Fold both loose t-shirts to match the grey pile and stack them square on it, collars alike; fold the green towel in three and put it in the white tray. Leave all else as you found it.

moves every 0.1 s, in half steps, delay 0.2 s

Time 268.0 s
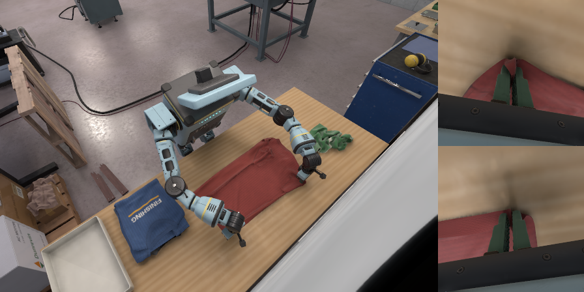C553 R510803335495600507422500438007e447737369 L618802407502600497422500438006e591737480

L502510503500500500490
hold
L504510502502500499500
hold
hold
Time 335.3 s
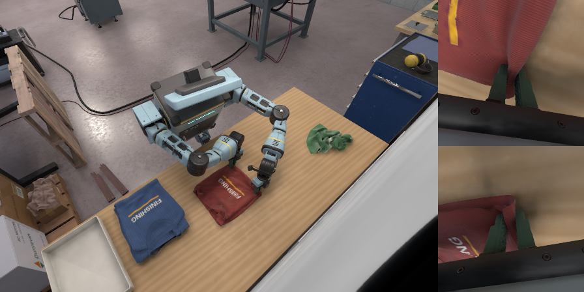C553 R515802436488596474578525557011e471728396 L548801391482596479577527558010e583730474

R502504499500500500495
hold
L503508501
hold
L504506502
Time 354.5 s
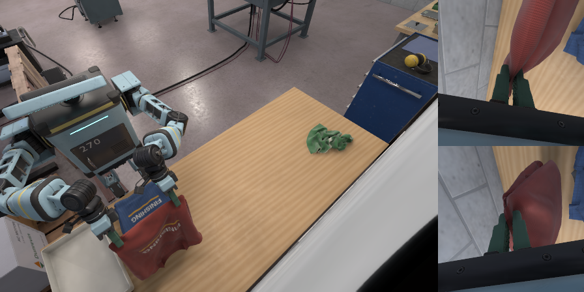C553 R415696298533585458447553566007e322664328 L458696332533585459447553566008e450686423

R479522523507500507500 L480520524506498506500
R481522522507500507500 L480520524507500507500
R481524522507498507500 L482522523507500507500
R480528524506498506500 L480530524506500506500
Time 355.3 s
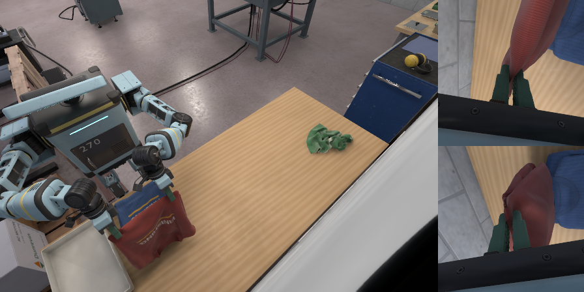C553 R406707308526591467443542571007e316668325 L449707343526590467443543571008e454692427

R478540526505500504500 L478540526505500504500e516506521
R479534527503500505500 L479534527503500505500e513508520
R478536528503500505500 L478534528503500505500
R476536529 L476536529504500502500
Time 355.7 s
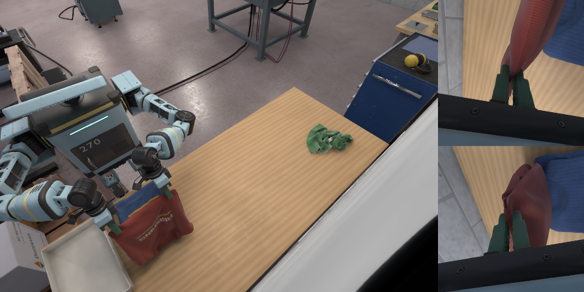C553 R402715314525592469443539572007e312671323 L445715349525592469442540572008e457694432

R476530529504498502500 L476530529504500502500e511508517
R476528529504498502500 L476528529e513496520
R476530529504500502500 L477528531502498503500e510500520
R476528529502500503500 L476528529505500504500
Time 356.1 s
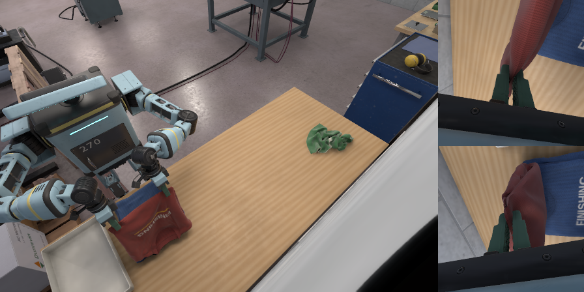C553 R397722320523593472441536572007e309674322 L440722355523593471442537573008e459697436

R476528529502500503500 L476530529505500504500
R476530529504500502500 L476532529
R476530529504500502500 L476528529502500503500
R476530529503500505500 L475528532504500502500
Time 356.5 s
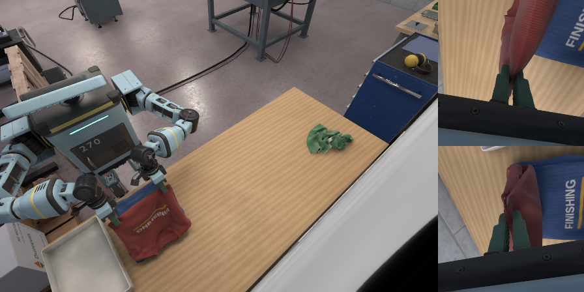C553 R392729327521594473441534573007e306676321 L435729362521594474441534573008e461699439

R477530531503500505500 L477528531504500502500
R477530531504500502500 L476530529504500502500
R476528529504500502500 L476528529502500503500e506504513
R476530529 L474530530502500503500e510492515
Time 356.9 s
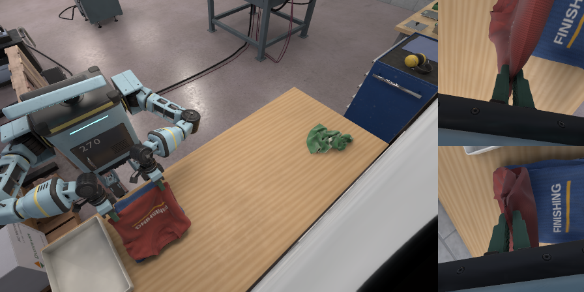C553 R387735334519595476440531574007e305679320 L430735368520595475441532574008e462703443

R476530529504500502500 L477530531504500502500e507498512
R476528529504498502500 L477528531504500502500e502510511
R476528529503498505500 L476528529505498504500
R476528529502500503500 L476528529
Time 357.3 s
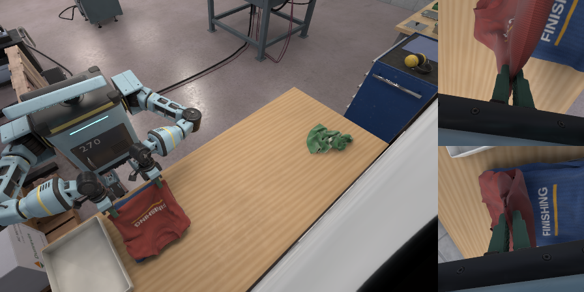C553 R382742340518596478440529575007e303682319 L425742375518596477440529575008e463704445

R476530529504500502500 L478530528504500502500
R486518519 L487516517
R494506506501500502500 L494506506501500502500
L498500501501500502500
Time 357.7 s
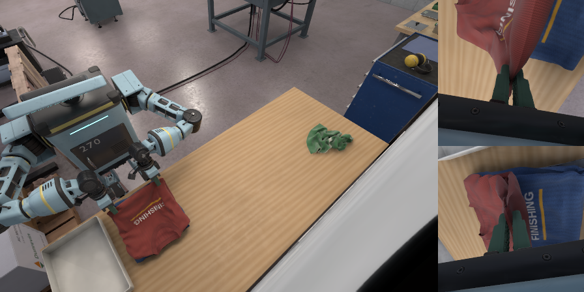C553 R377748346517597480439526575007e302685319 L420748381517596480439527575008e463707447

L500500500
hold
hold
hold
hold
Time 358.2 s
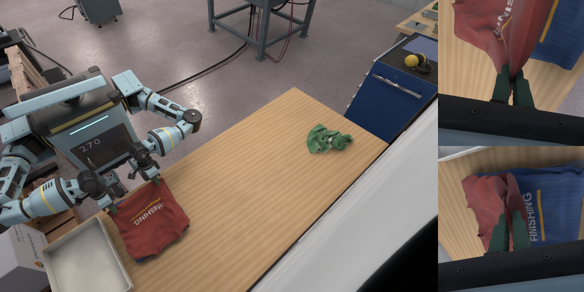C553 R377748346516597480439526575007e302686319 L420748381516597480439526575008e463708448

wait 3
R494510509 L494512509
R487522517499500498500e500506500 L486524516
R484530520 L482528521499500498500
R484528520497500499500 L485528521
R484528520 L485528521497500499500
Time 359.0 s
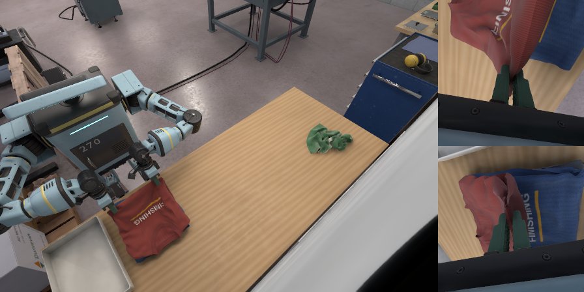C553 R375750348516597480439526575007e302686319 L418750383516597480439526575008e463709448

R484528520499500498500 L484528520
R484528520 L484528520
R484528520 L484528520
R486528519 L482528521499500498500
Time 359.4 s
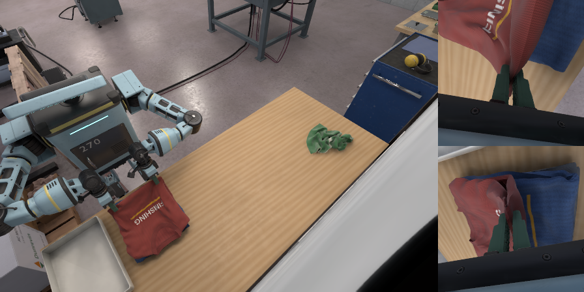C553 R372756352517596478440528575007e302690319 L415756387517596478440528575008e463713450

R484530520497500499500 L484528520
R484528520 L484528520
R484528520 L484528520500500500500
R484528520499500498500 L482528521
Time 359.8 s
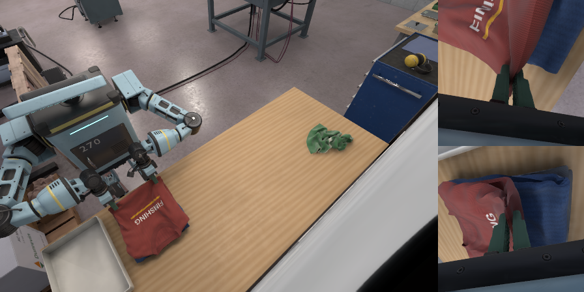C553 R369762357518596477440529575007e303694319 L412762391518596478440529575008e462717452

R485528521 L484528520499500498500
R485528521 L485528521
R486528519499500498500 L485526521497500499500
R486528516496500498500e507518503 L486526516496500498500
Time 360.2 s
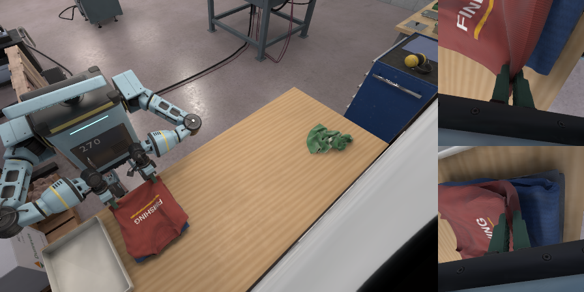C553 R365769361519595476440530574007e303699320 L408769396519596477440530574008e461722453

R487526513495500496500 L487526513495500496500
R489526512494500494500 L487526513494500494500
R488526510494500494500 L489524512494500494500
R489524512492498495500 L489524512495500496500
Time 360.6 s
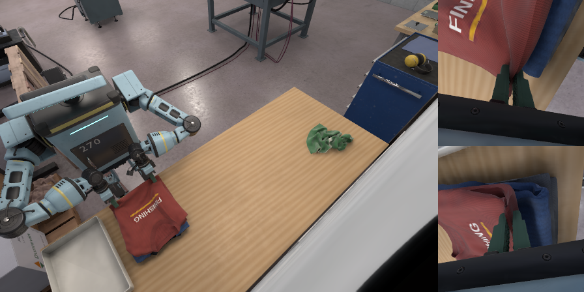C553 R363774365521594474441533574007e305704321 L406774399521594474441533574008e459726455

R489524512492498495500 L489526512495500496500
R489526512495500496500 L489526512492500495500
R489524509495500496500 L489524509494500494500e493512500
R493514507496500498500 L493514507
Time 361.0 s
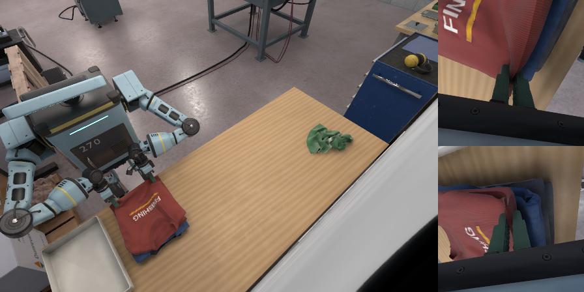C553 R360780367525592469442539571007e306709322 L403780402524592470442538572008e457730456

hold
hold
hold
L500500500498500501500
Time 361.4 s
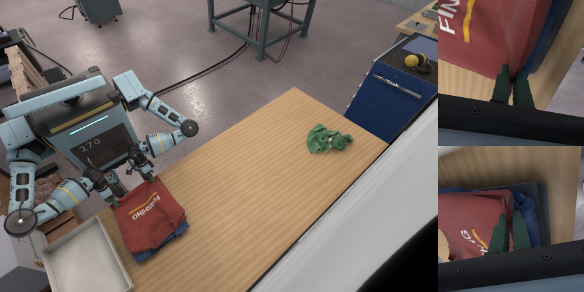C553 R359783369526591467443542571007e306713323 L402783403526591468443542571008e456732456

R499500498500500500533 L500500500498500501533
R498496501 L498496501
R497492502 L495490503499500498500
R494488506499500498500 L494486506
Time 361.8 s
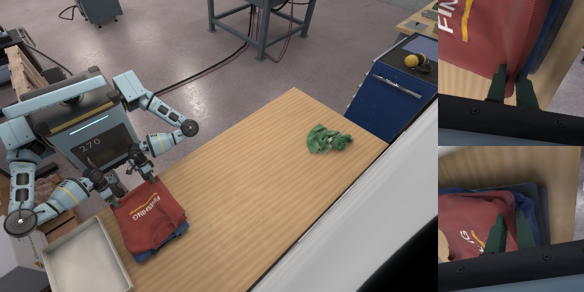C553 R359783369526591467443542571022e306713323 L402783403526591467443542571023e456732457

R493486507 L494486509
R494486509 L494486506
R494488506 L494488506
R494488506 L494488506
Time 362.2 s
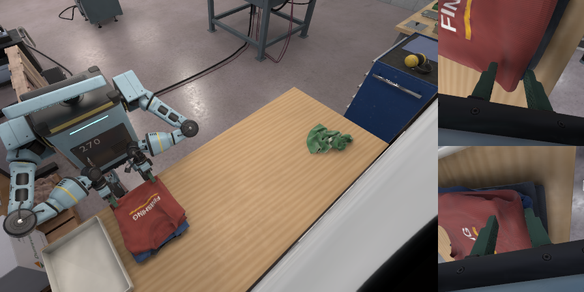C553 R357780370527590467443543571040e306712323 L400780405527590467443543571041e456732456

R494488506 L494488506
R496486505502500503500 L496488505502500503500
R498484504506500506500 L498484504506500506500
R501482502510500508500 L499482503509500506500
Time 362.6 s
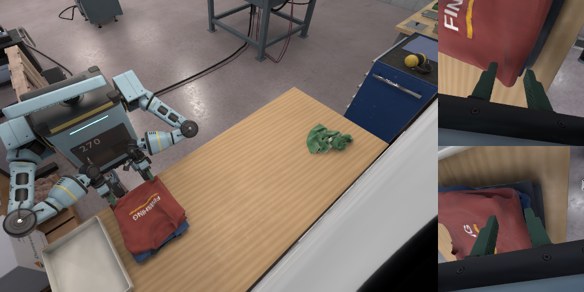C553 R356778371527591467443542571040e306712323 L399778406526591467443542571041e456732455

R498482501510500508500 L498482501510500508500
R498482501510500508500e497476492 L498482501510500508500
R498482501510500508500 L498482501510500508500
R499482503510500508500 L499482503510500508500e507482493
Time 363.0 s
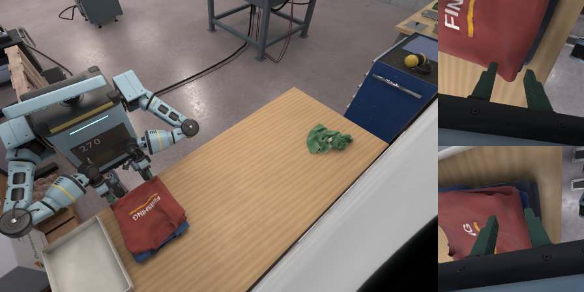C553 R356774372522594473441535573040e305708322 L399774407521594473441535573041e457730454

R498480501510500508500 L500482500510500508500e511474491
R498482501510500508500 L498482501510500508500e511472491
R498482501510500508500 L498482501510500508500e511472491
R499488503 L498486501506500506500e507480493
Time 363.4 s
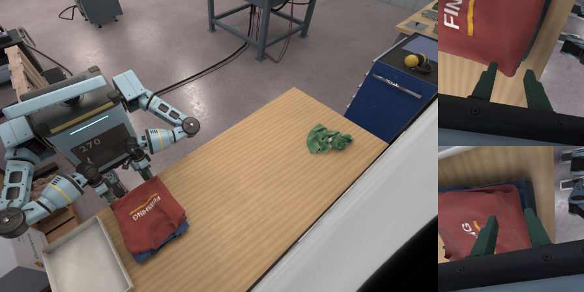C553 R356770372516597480440526575040e304703321 L399770407516597480440526575041e458726453

hold
R500500500
hold
hold
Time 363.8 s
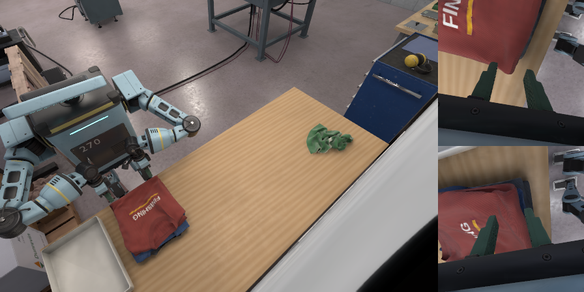C553 R355768372514598483439521576040e304701320 L398768407513598483439521576041e460722452

R508482483502500503500 L514482489504500500500
R520460457506500506500 L532460472509500499500e514456489
R527444442508500505500 L543446463512498500500e520428483
R528442440509500506500 L544442461513498501500e518428484
R528444440507500507500 L544444461513500501500e514430484
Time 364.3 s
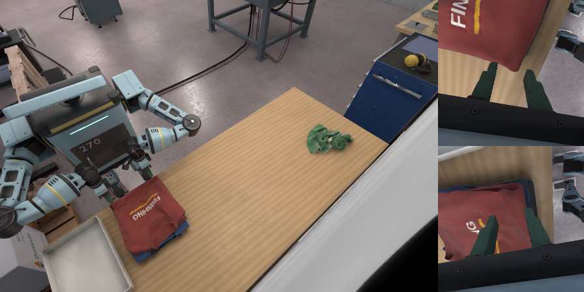C553 R357764368512598485439519577040e301697319 L402764405513598486439519577041e461718450

R530442439507500507500 L546444461512500500500e509430485
R528442440506500506500 L546442461512500500500e505436485
R528444440508500505500 L545442462512500500500e502434485
R528444440509500506500 L545442462513498499500e498436482
